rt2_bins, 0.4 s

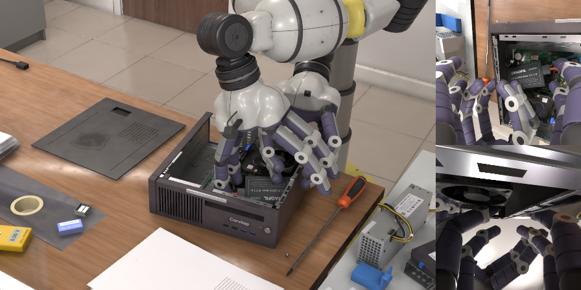R 895 362 103, 79 35 -50, -43 90 -5, 39, tips 29 -33 234, 29 32 234, -29 32 234, -29 -32 234. L 932 346 94, -12 36 -93, 20 -91 -37, 202, tips 30 115 235, 29 -115 234, -29 -115 235, -29 115 235. Camera 1924 924 930, -67 -50 -55, -61 79 2

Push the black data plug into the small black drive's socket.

0 128 128 128 128 128 128 206 128 128 128 128 128 128 128 128 128 128 128 128 128 129 126 127 129 129 0 128 128 128 128 128 128 128 128 128 128 128 128
